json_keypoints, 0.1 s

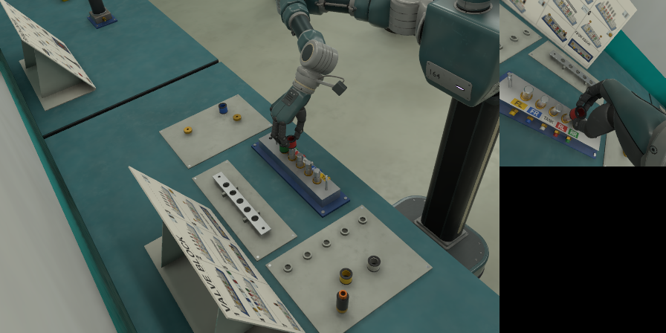R 453 -167 914, 0 0 -100, 100 0 0, 20, tips 15 29 124, 24 65 125, 6 63 125, -10 42 56, -22 41 51. Base. Camera 957 577 1733, -31 -63 -71, -84 54 -11
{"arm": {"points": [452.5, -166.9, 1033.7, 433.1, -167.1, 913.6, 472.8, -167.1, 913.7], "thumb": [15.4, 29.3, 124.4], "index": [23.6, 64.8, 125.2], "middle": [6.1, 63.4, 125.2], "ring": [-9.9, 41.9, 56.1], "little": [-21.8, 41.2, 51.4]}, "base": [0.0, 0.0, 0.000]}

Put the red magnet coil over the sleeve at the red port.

{"arm": {"points": [451.8, -166.9, 1028.1, 439.8, -167.1, 908.1, 464.7, -167.1, 908.2], "thumb": [16.1, 41.0, 121.3], "index": [22.9, 59.2, 124.3], "middle": [6.0, 58.0, 123.4], "ring": [-10.0, 42.1, 55.7], "little": [-21.4, 41.2, 51.5]}}
